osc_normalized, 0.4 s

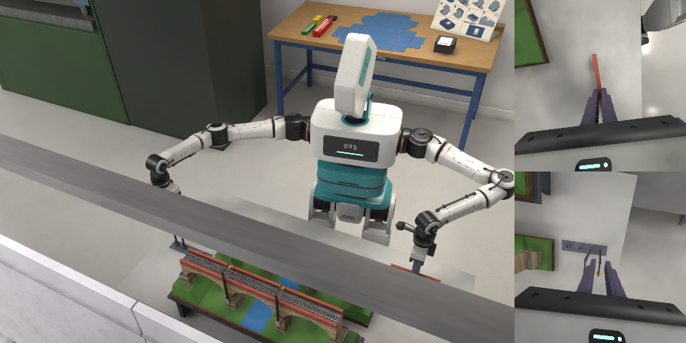R 460 -641 178, 3 -1 -100, -18 -98 0, 21. L 385 296 53, 1 0 -100, -98 18 -1, 7. Base. Camera 1513 180 1444, -71 -29 -64, -32 94 -8

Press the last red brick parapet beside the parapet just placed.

[0.000, 0.000, 0.000, 0.000, 0.000, 0.000, 0.66, 0.077, -0.114, 0.561, 0.000, 0.000, 0.000, 0.99, 0.000, 0.000, 0.000]
